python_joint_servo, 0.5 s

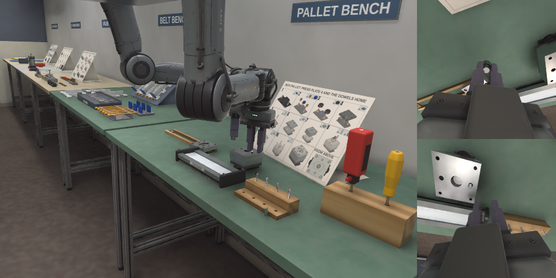R joints -2 1 -29 97 2 -95 2, 376 -67 96, 0 0 -100, 42 -91 0, 22. L joints 9 -1 -10 81 -21 -90 -5, 468 145 78, 0 0 -100, -59 -81 0, 14. Torso joints 624. Base. Camera -308 -756 408, 56 77 -29, 81 -58 4
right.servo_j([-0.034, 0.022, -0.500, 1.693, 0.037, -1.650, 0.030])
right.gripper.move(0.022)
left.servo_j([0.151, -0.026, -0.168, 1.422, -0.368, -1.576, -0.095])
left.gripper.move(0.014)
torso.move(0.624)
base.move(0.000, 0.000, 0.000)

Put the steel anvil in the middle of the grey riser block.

right.servo_j([-0.312, 0.118, -0.326, 1.946, 0.115, -1.620, 0.057])
left.servo_j([0.114, -0.076, -0.313, 1.512, -0.484, -1.649, -0.196])
left.gripper.move(0.000)
